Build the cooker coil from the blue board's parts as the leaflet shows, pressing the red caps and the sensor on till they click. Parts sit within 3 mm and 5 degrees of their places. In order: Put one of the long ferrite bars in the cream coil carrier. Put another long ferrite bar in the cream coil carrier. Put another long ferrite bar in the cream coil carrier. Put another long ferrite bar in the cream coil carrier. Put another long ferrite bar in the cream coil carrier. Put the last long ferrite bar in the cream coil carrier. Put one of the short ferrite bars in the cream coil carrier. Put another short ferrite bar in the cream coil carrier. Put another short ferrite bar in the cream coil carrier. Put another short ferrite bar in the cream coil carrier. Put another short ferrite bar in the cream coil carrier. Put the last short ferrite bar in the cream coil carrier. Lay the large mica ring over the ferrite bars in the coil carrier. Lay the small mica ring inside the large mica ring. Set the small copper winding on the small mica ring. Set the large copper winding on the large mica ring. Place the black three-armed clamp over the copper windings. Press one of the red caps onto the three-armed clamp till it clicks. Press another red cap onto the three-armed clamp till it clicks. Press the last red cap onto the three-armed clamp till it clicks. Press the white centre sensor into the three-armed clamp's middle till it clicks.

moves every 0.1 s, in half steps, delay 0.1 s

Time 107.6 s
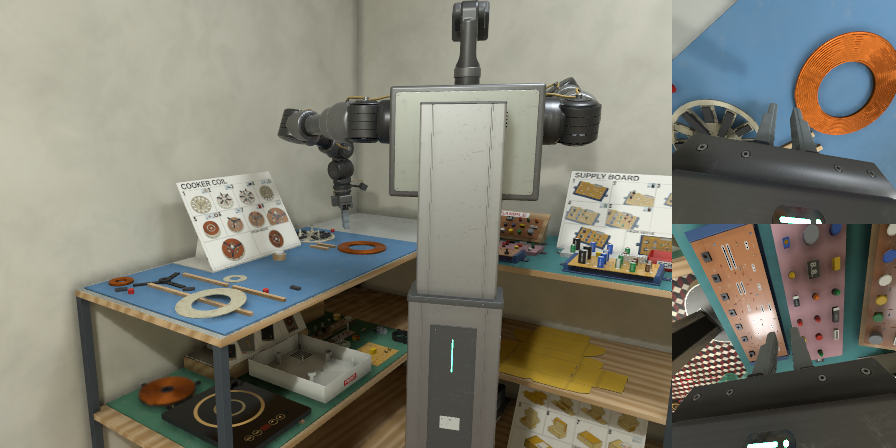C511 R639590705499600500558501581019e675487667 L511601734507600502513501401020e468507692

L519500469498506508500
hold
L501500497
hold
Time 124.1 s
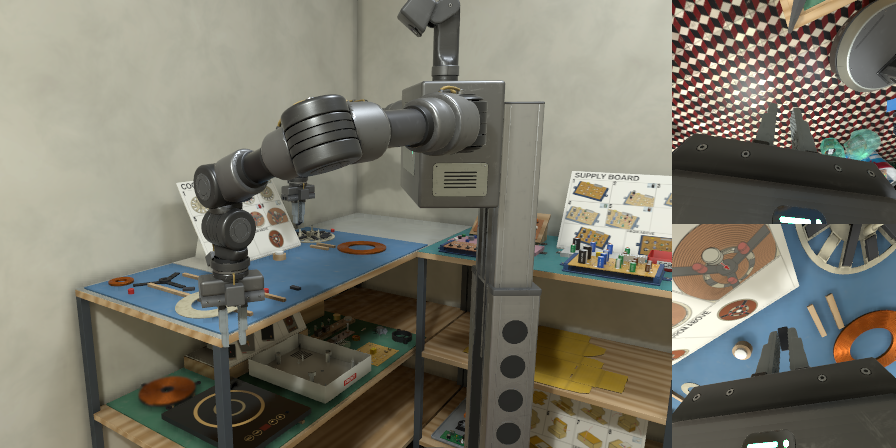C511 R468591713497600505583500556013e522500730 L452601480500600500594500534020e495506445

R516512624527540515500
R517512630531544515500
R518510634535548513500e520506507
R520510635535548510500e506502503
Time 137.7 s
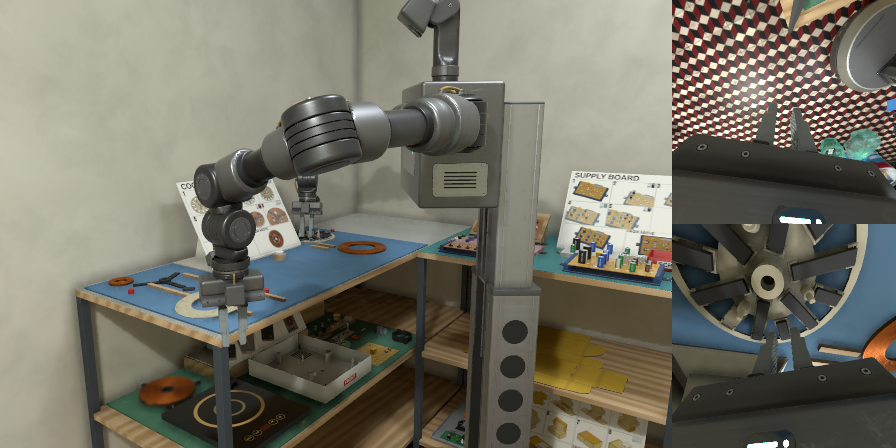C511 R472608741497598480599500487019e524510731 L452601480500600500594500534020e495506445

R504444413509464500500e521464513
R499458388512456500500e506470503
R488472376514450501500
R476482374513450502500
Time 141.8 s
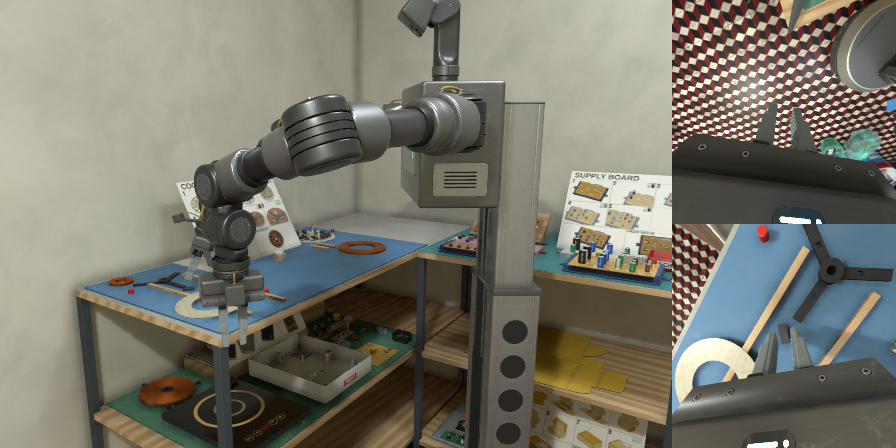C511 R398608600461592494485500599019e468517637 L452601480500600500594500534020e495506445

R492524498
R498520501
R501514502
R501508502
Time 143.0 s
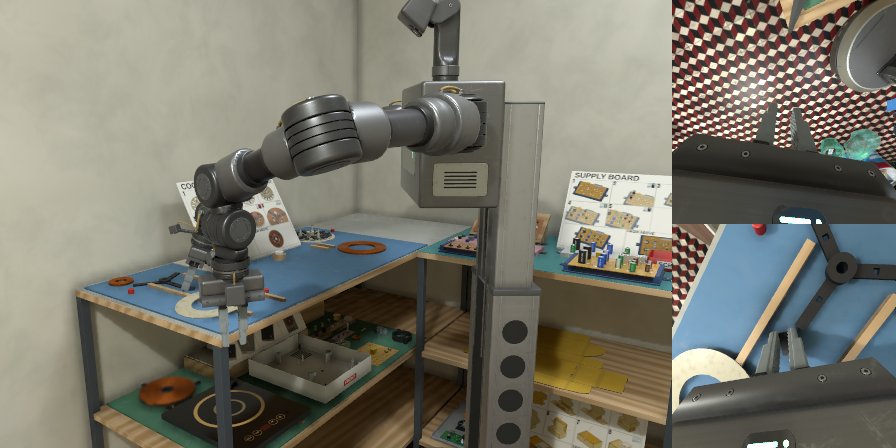C511 R396614599461592494485500599013e469521634 L452601480500600500594500534020e495506445

R517460509
R528444535499496503500e488436582
R540436567498492505500
R541444598498488508500
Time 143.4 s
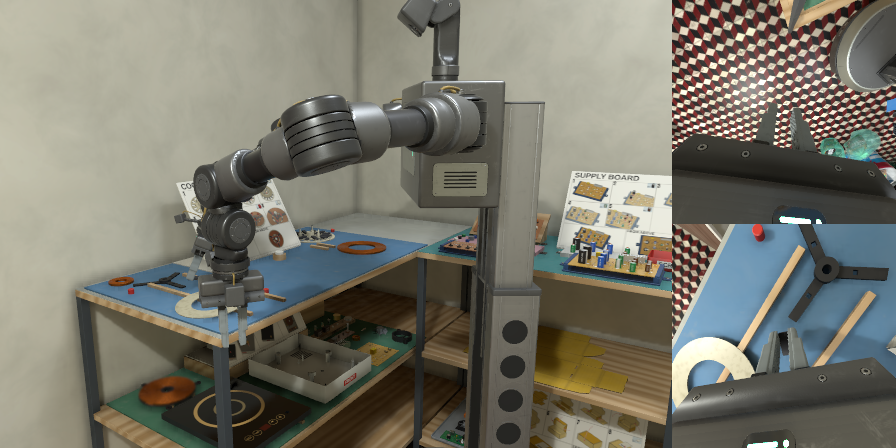C511 R400606603460591493483500599013e467514643 L452601480500600500594500534020e495506445

R540458617497486511500
R540470624497486511500
R541472623496486509500
R542474621498488508500e557472631
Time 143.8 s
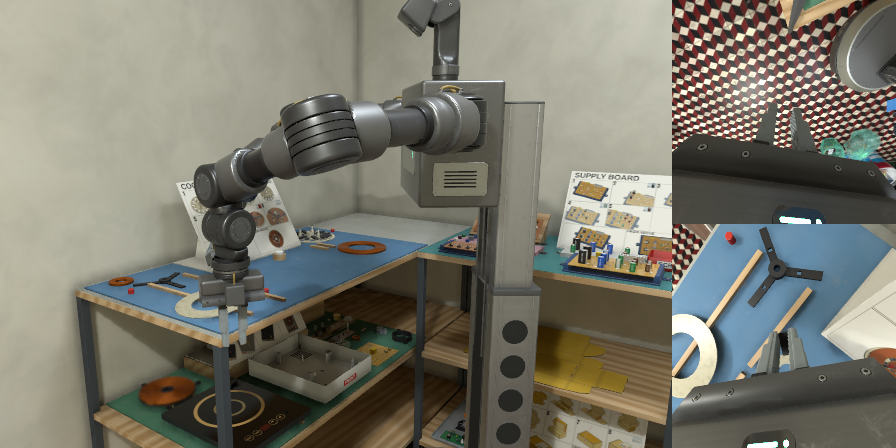C511 R410596630453587487473500596013e474502681 L452601480500600500594500534020e495506445

R545476622498490505500e564472620
R550476619e573486615
R556476620e584500614
R563484618502506495500e583496596
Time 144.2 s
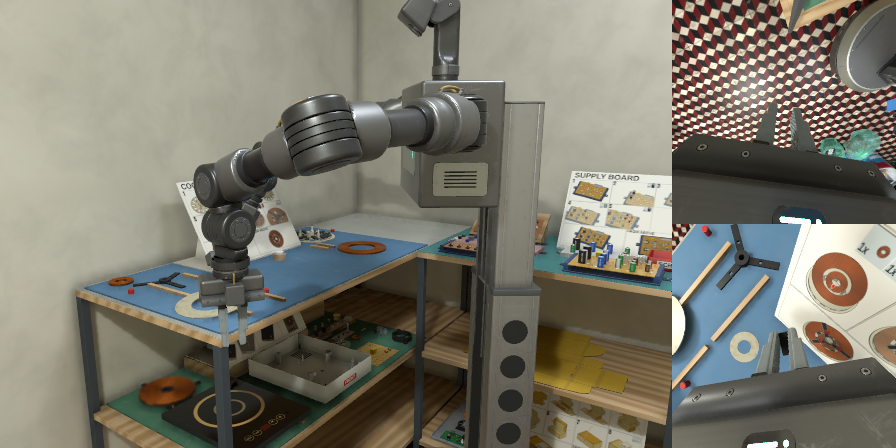C511 R420591655452586484469500595013e489499706 L452601480500600500594500534020e495506445

R570486617503510489500e578484578
R574486612504510486500
R579492609504508486500e585496567
R579494609504506486500e591508564
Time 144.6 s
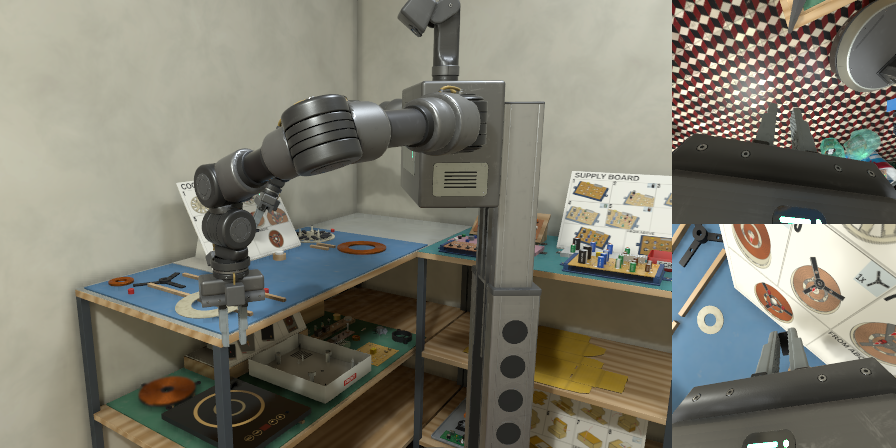C511 R435589678458590489475500597013e506497721 L452601480500600500594500534020e495506445

R580496611504502486500
R581500613504500486500
R580500611504500486500
R576500611504498486500
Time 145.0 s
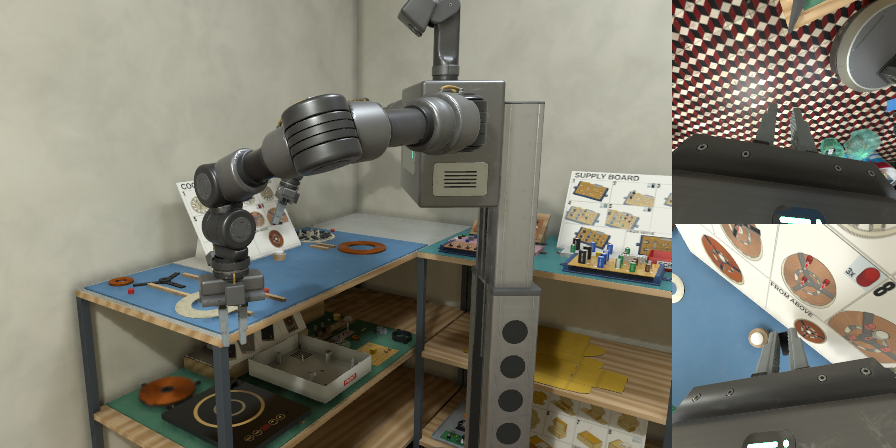C511 R452588701466594491475500597013e526498732 L452601480500600500594500534020e495506445

R571502611503496489500
R560506616502494492500
R546512623503494496500
R517518625499492503500
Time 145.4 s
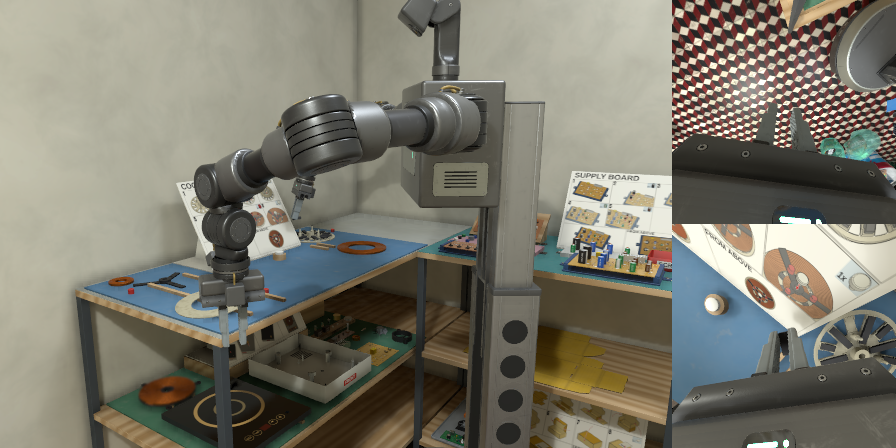C511 R463589722471595491472500596013e538500736 L452601480500600500594500534020e495506445

R490526622498490508500
R466534611497488511500
R452540591498488513500
R459544557499492510500
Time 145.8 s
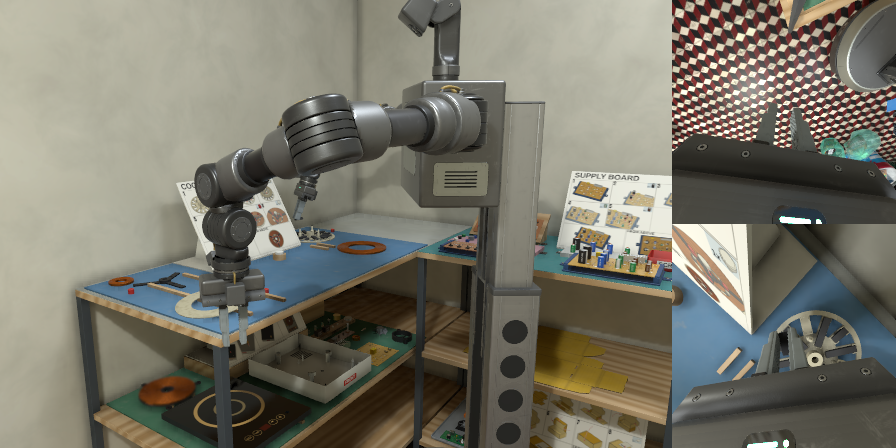C511 R460596748466593486464501593013e536504736 L452601480500600500594500534020e495506445

R477544529499496507500
R491534509
R497518499
R499508498
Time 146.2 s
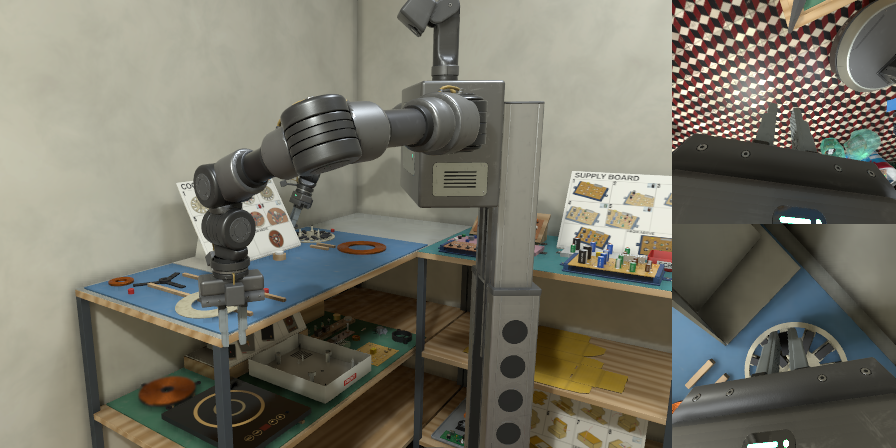C511 R457603752464592485462500593013e531507734 L452601480500600500594500534020e495506445

R499504498
R499504498
hold
hold
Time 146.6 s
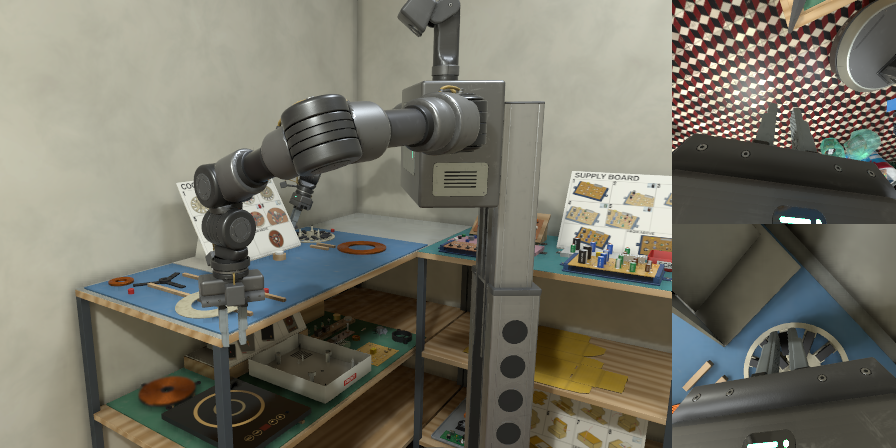C511 R456604752464592485462500593013e530508734 L452601480500600500594500534020e495506445

hold
hold
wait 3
R502516499
R502532499
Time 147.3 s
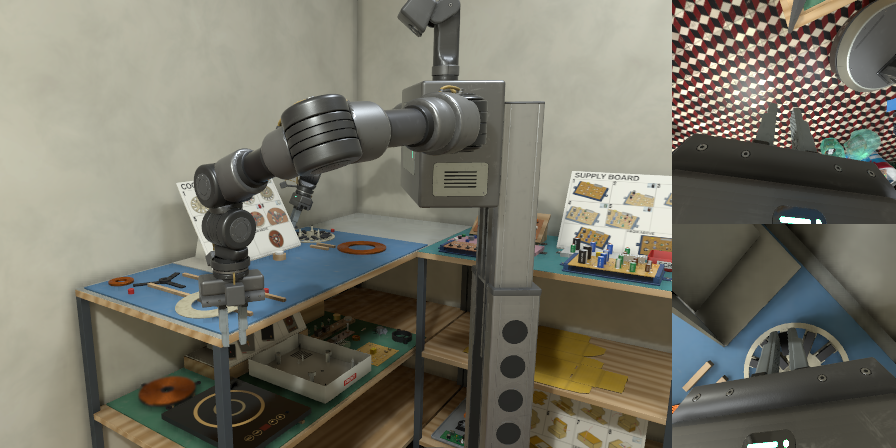C511 R456605751464592485462500593013e530508734 L452601480500600500594500534020e495506445

R502538499
R500534500
R500524500
R502516499
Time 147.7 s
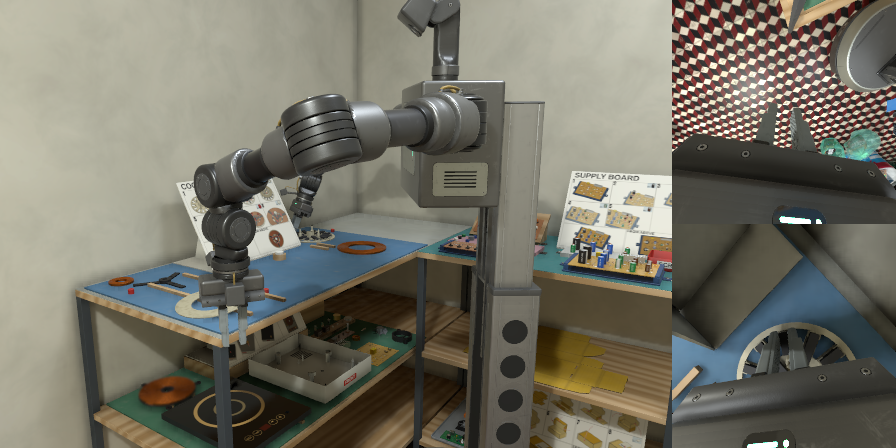C511 R457612751464592485462500593013e528512732 L452601480500600500594500534020e495506445

R500508500
R500506500
hold
hold
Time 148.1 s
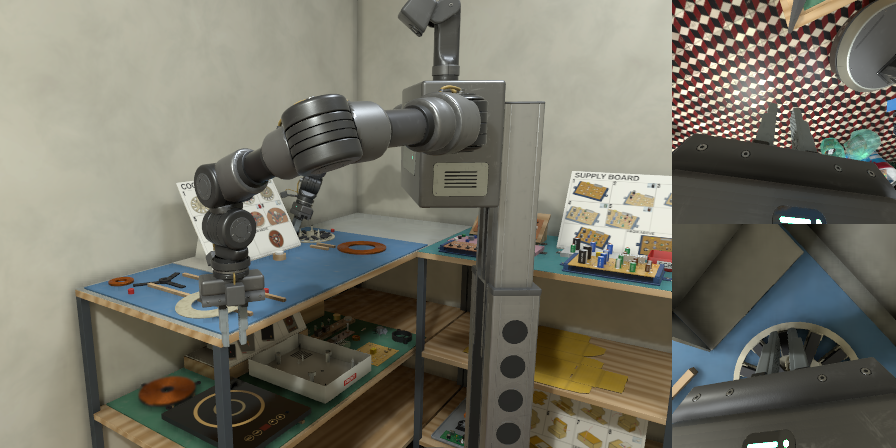C511 R457613751464592485462500593013e527513732 L452601480500600500594500534020e495506445

R500500500500500500510
R500500500500500500507
hold
hold
R499496498
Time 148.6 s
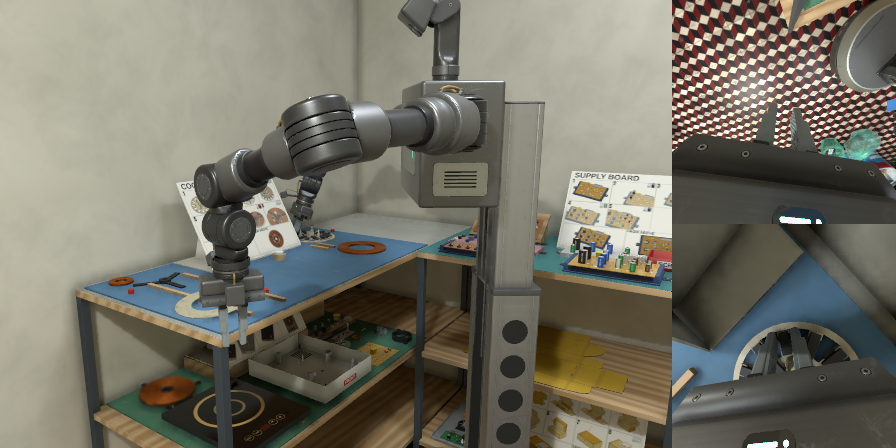C511 R457613751464592485462500593020e527513732 L452601480500600500594500534020e495506445

R500476500
R504454495499504498538
R531442474502520492500
R557442443505538484500
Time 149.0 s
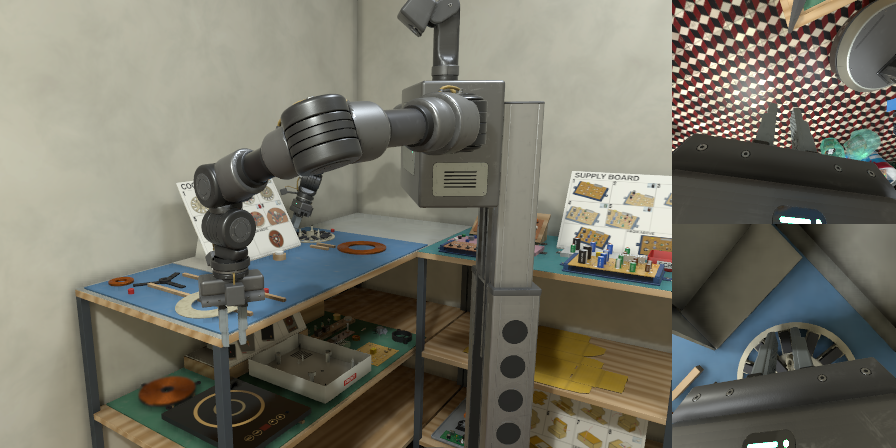C511 R457607751464592486465501594025e533508734 L452601480500600500594500534020e495506445

R568454412505550476500
R557470388503554473500
R525486372502550476500e463484491 Le499500498
R490498366500540479500
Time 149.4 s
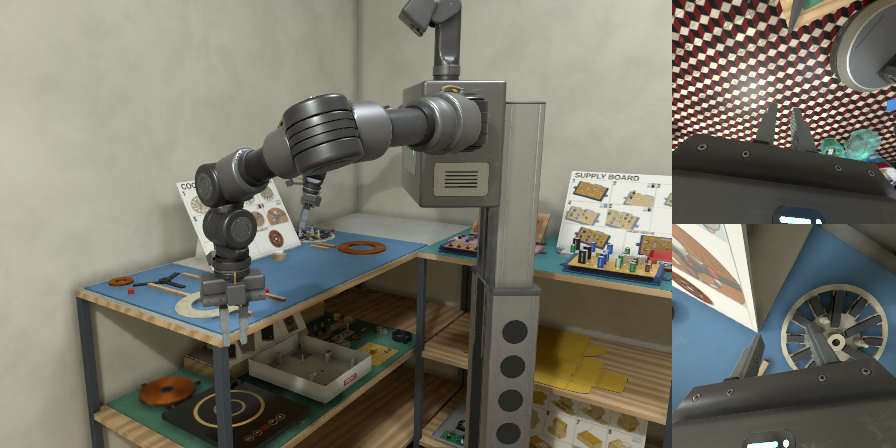C511 R469599735475597498495500600058e541505737 L453601480500600500594500534020e495506445

R463504367497530483500
R449508368498524488500
R448506369498522492500
R450504365499522494500e383500434
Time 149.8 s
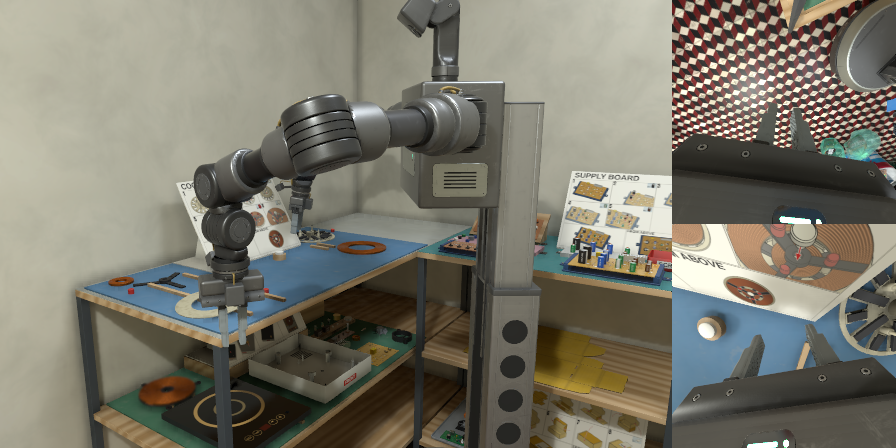C511 R461599705487599503520500598058e515503727 L452601480500600500594500534020e495506445

R455502365499524494500e387498425
R458502363498526497500e395502419
R468500364499528498500e408504416
R474496363501530502500e413504409
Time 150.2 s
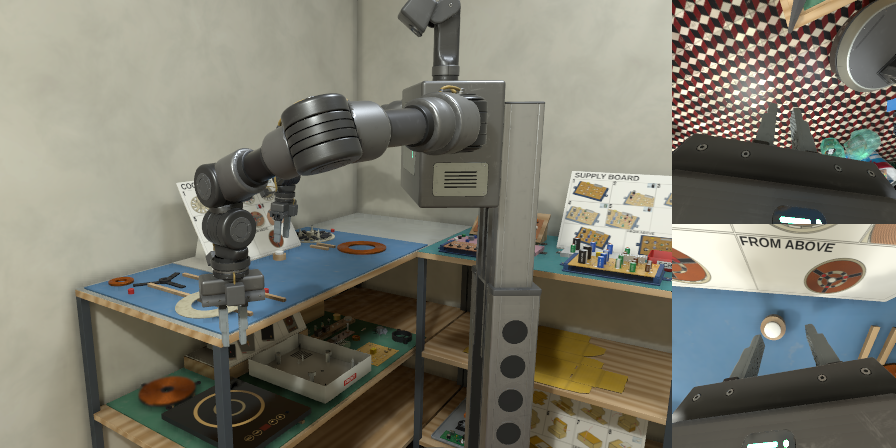C511 R453600680490599504535500594058e498503715 L452601480500600500594500534020e495506445

R479494360501532502500e417502400
R483494358499532503500
R482494361501532502500
R481494359500530500500e433490372
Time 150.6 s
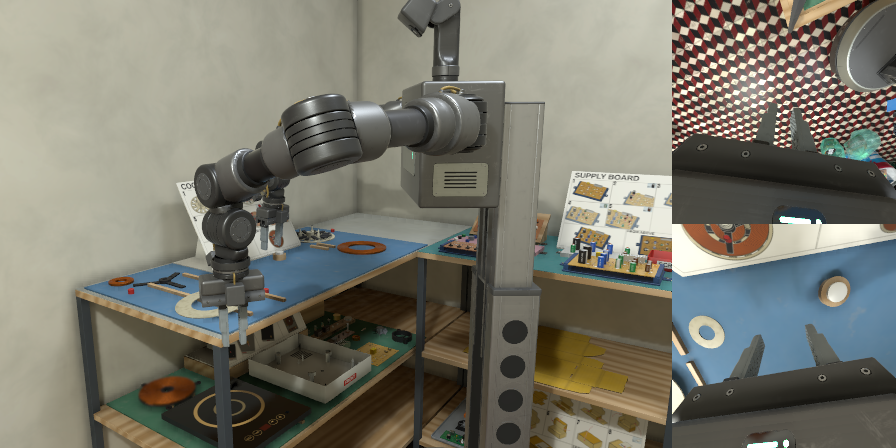C511 R448599648490599507556500583058e478504689 L452601480500600500594500534020e495506445

R479494360500530500500e442484363
R478494361497528499500e458492368
R479496360496526497500e468492364
R478496361496524497500e478492361
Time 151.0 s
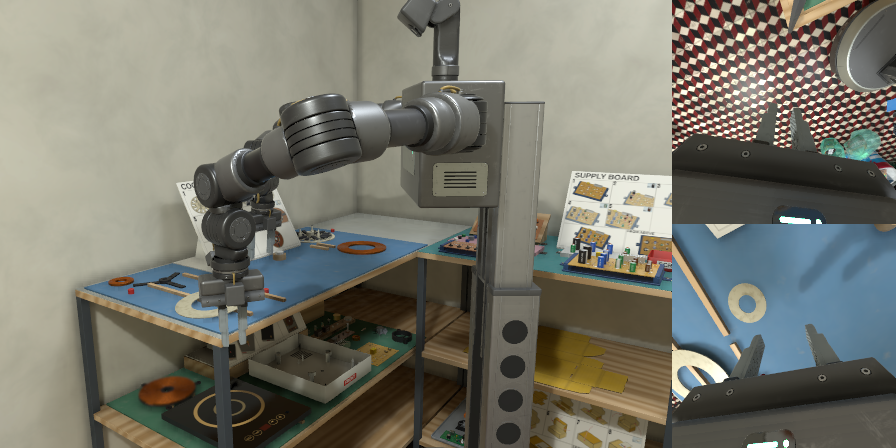C511 R444598619493599508572500569058e468502661 L452601480500600500594500534020e495506445

R476496362496524497500e489502362
R476498362496524497500e501502358
R477502364495522498500e509504360
R477508377495518498500
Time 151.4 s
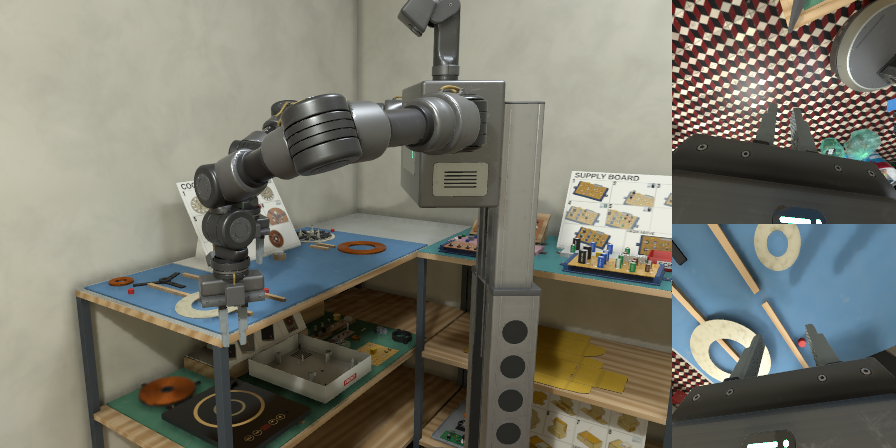C511 R439598595496600507582499557058e467502638 L452601480500600500594500534020e495506445

R484522417496512497500
R490534457497508499500
R494530490
R498518501
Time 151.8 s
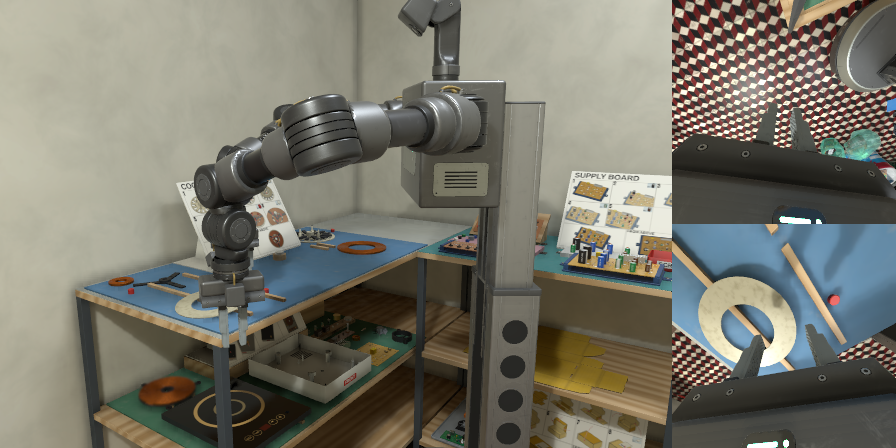C511 R436601576498600505587499549058e470507618 L452601480500600500594500534020e495506445

hold
R500502500
hold
hold
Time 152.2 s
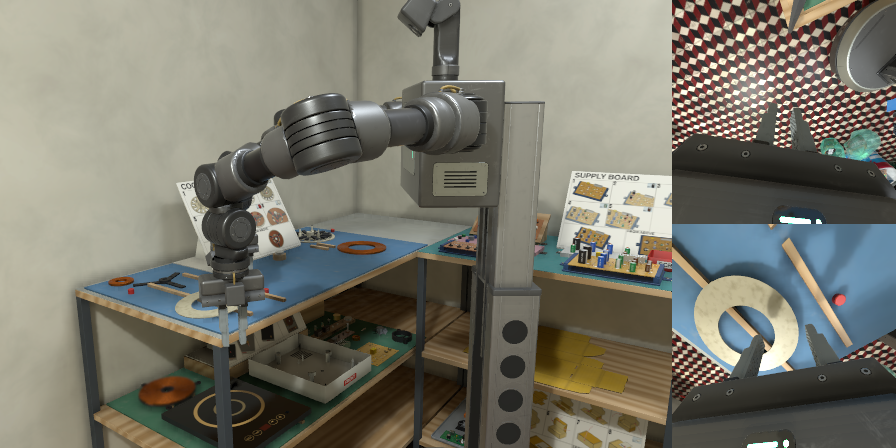C511 R436604576498600504587500548058e471509617 L452601480500600500594500534020e495506445

hold
hold
hold
R501498502
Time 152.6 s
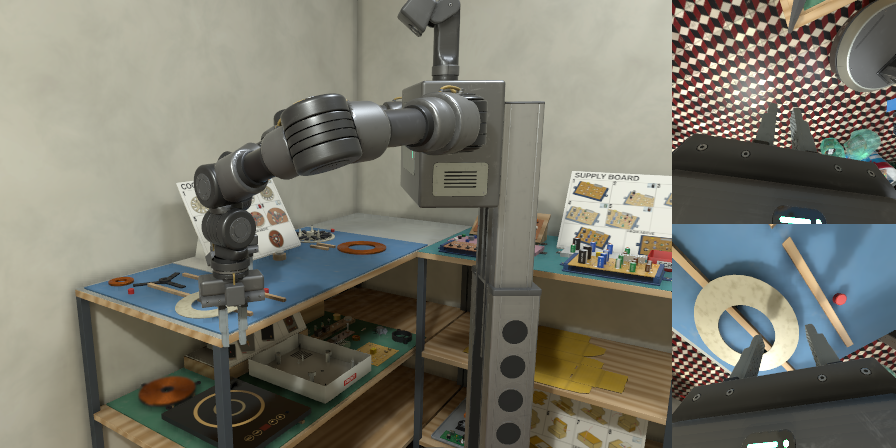C511 R436604576498600504587500549058e471509617 L452601480500600500594500534020e495506445

hold
R501500502
hold
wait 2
R501512502503500496500
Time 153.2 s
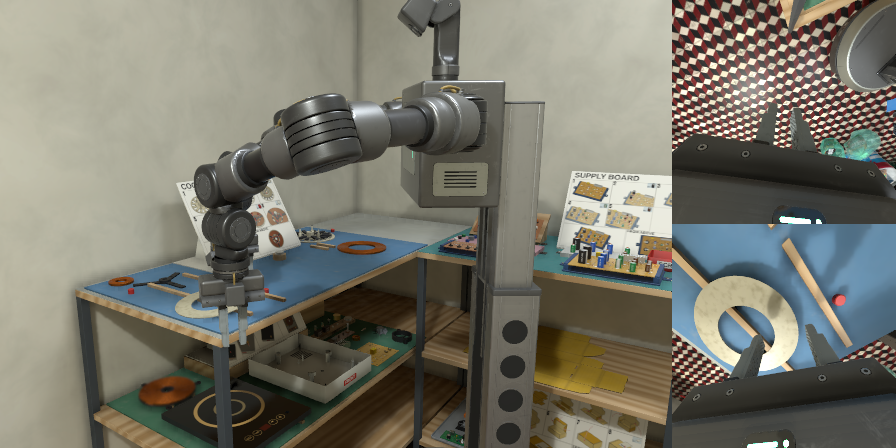C511 R436604576498600504587500549058e470509617 L452601480500600500594500534020e495506445

R502526503504500491500
R503532505507500487500
R502526503505500488500
R502518499503500494500
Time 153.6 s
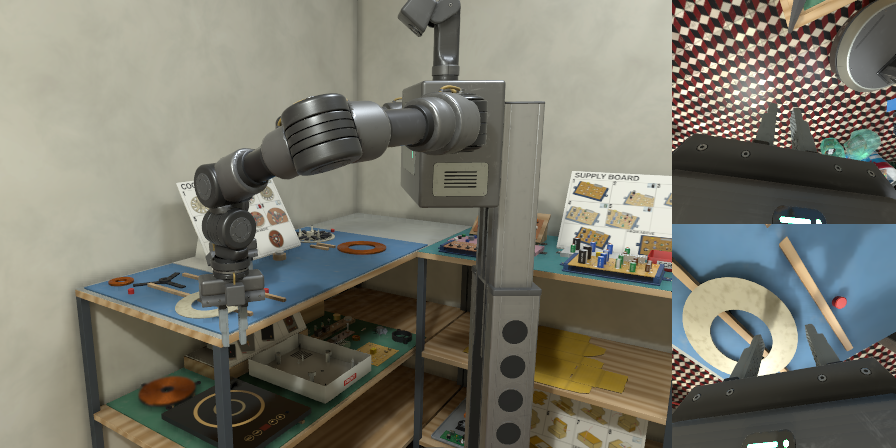C511 R436608577503600507587494548058e473513612 L452601480500600500594500534020e495506445

R502514499
R501510502
R499504503500500500476
hold
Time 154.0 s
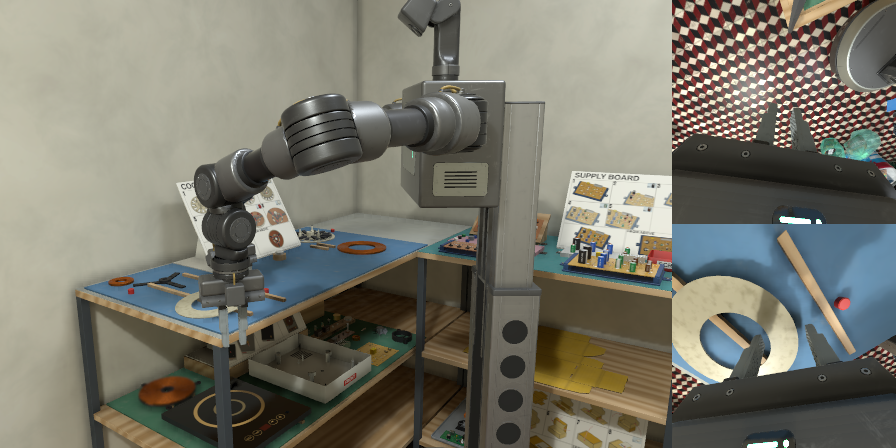C511 R436611577506599508587490548058e475517607 L452601480500600500594500534020e495506445

hold
hold
R500500500
hold
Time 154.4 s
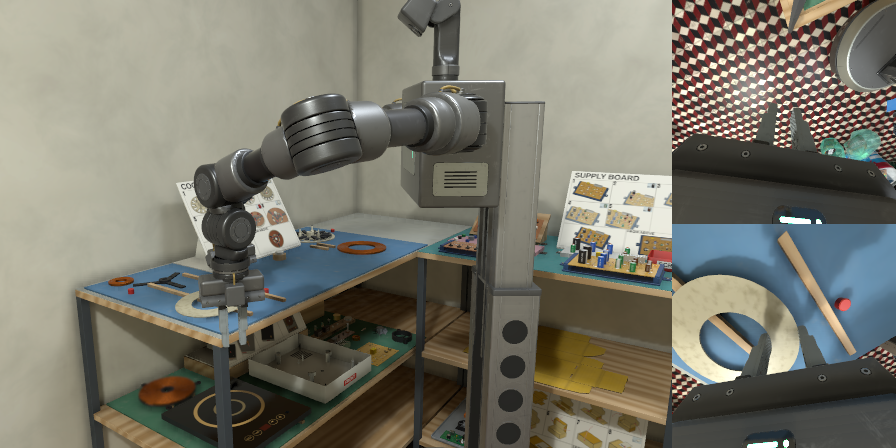C511 R436612577507599508587490548039e475517607 L452601480500600500594500534020e495506445

R500496500500500500495
R501478502499500503500
R504458507497504504500
R517452539497518506500
R532458574495532507500
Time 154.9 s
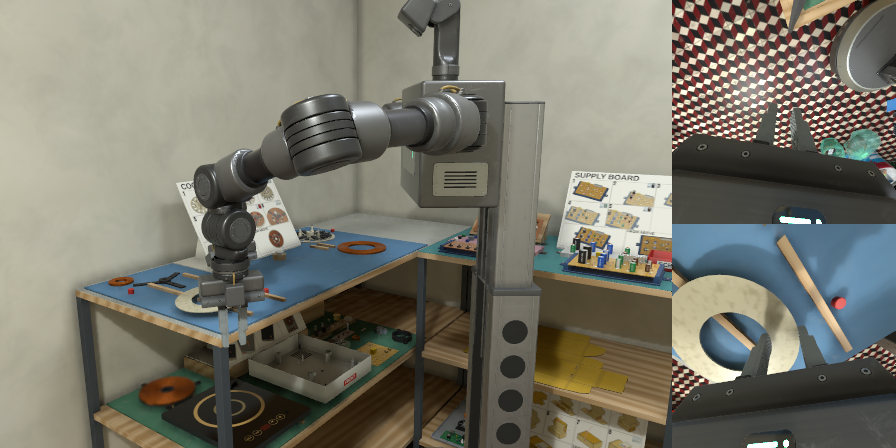C511 R437606578505600508588492546039e471511617 L452601480500600500594500534020e495506445

R539462602493544508500e465460668
R545464617493550508500e482454666
R553468624497550506500e497456655
R557470626498550501500e510456645
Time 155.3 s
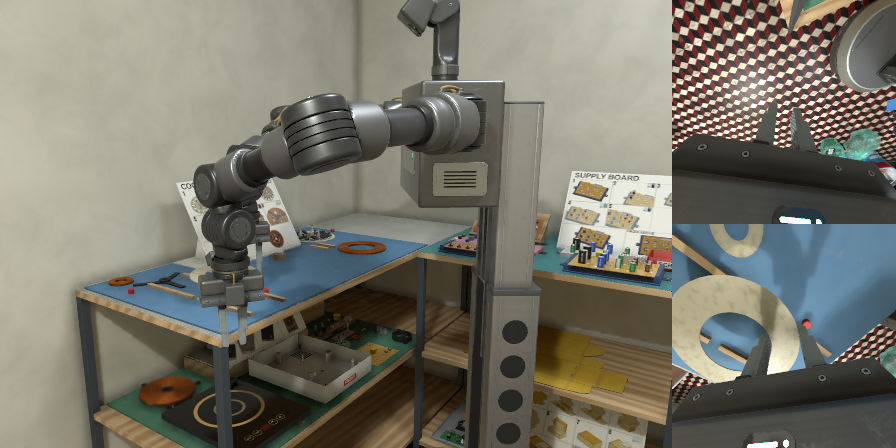C511 R445599598499600503598500517039e467502650 L452601480500600500594500534020e495506445

R558474628499548498500e522468639
R558478628499546498500e533480637
R560484629499540498500e543488630
R560484629499536498500
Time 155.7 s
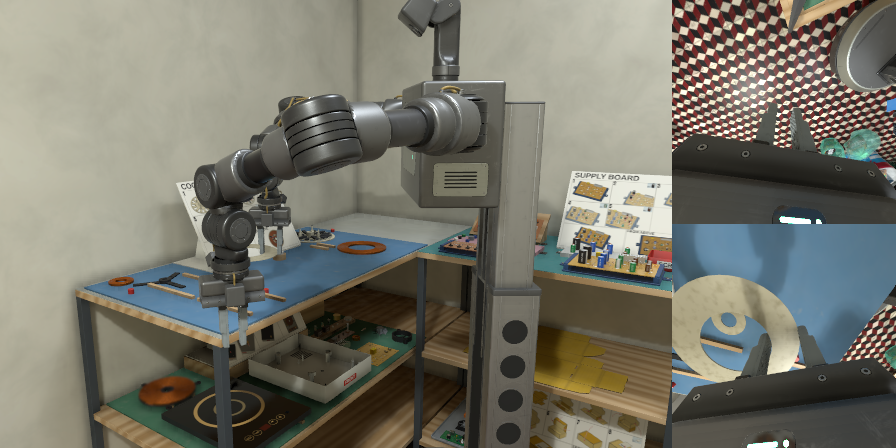C511 R456593624500600502599501485039e473497678 L452602480500600500594500534020e495506445

R564490627501530497500
R565496624502526499500
R564498622502526499500
R563500625502528499500e591496610
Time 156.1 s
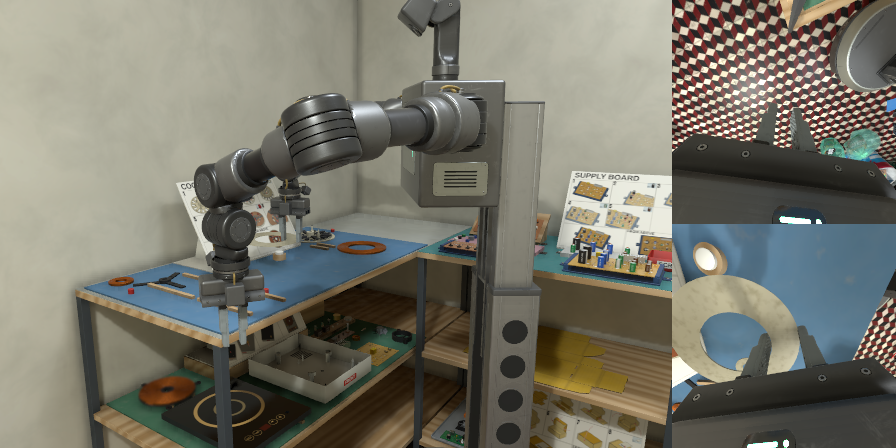C511 R469592650500600502593500464039e488497704 L452601480500600500594500534020e495506445

R563500625502534499500
R565502624502540499500
R564502622502546499500
R562502623502550499500
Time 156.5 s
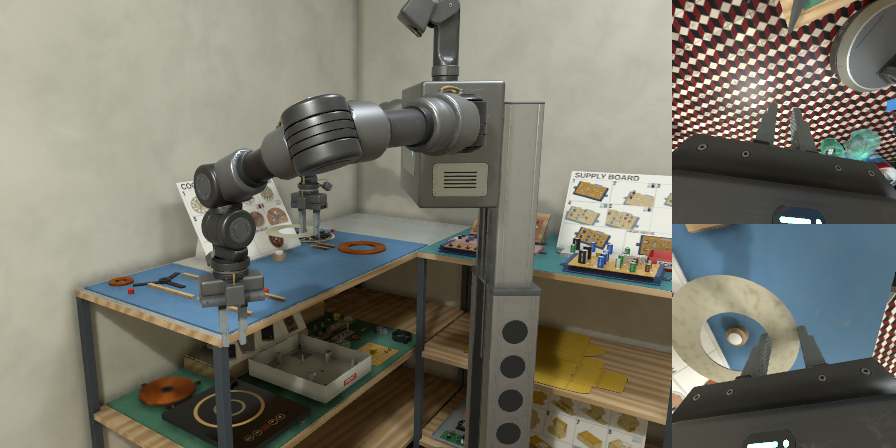C511 R482592675502600502581500442039e510498724 L452601480500600500594500534020e495506445

R558502625502552499500
R550506628502550499500
R536510631500546500500
R518512634501540502500
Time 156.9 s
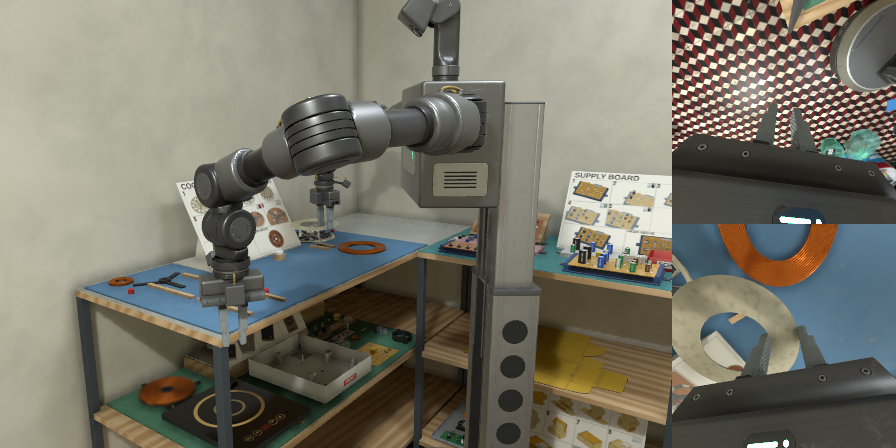C511 R492593698503600501559500419038e532501734 L452601480500600500594500534020e495506445

R493516632501532502500
R469522629501522502500
R447526619502510503500
R433526606502502503500
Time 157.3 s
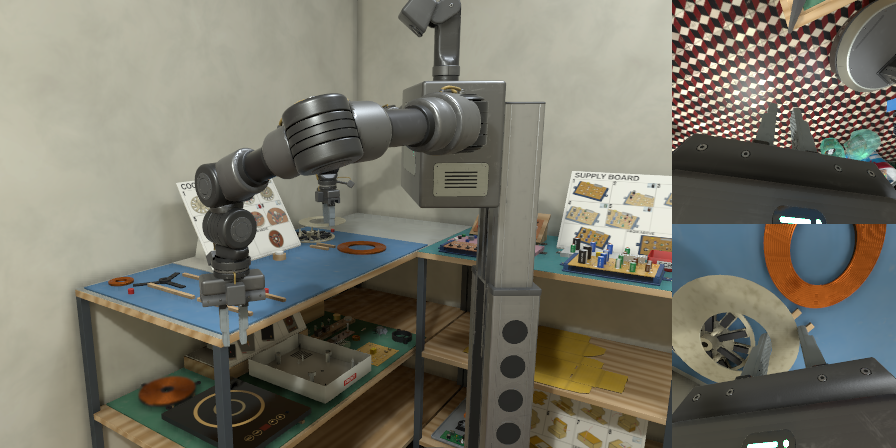C511 R492597728502600500537499407038e543504737 L453601480500600500594500534020e495506445

R442528581502498503500e445498487
R459530550e453498485
R479524523502498503500
R490518506
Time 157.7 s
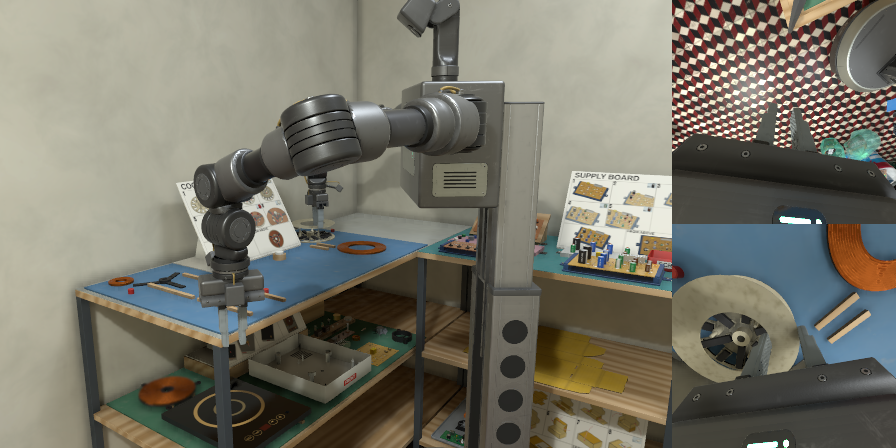C511 R482603743501600500537499407039e534504735 L452601480500600500594500534020e495506445

R497510499
R499504498
R499502498
hold
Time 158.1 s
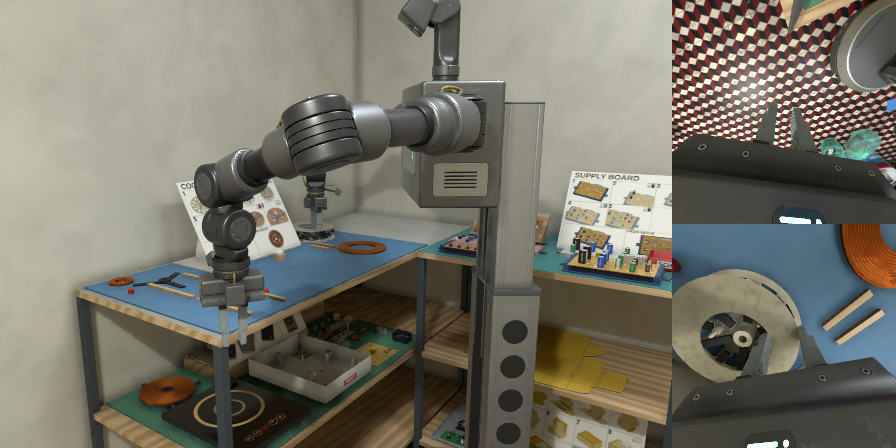C511 R482605743500600500537500407039e534505735 L452601480500600500594500534020e495506445

hold
R500498500
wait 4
R499500498
hold
hold
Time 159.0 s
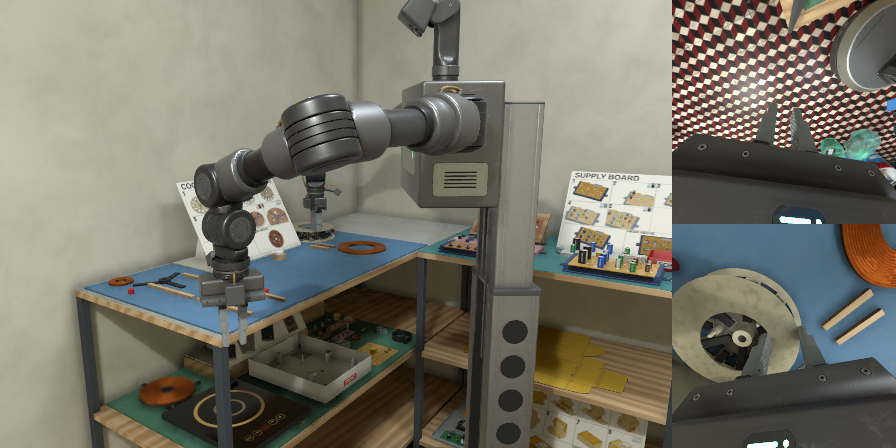C511 R481605743500600500537500407039e533505735 L452601480500600500594500534020e495506445

hold
R500510500
R499522498
R499526498
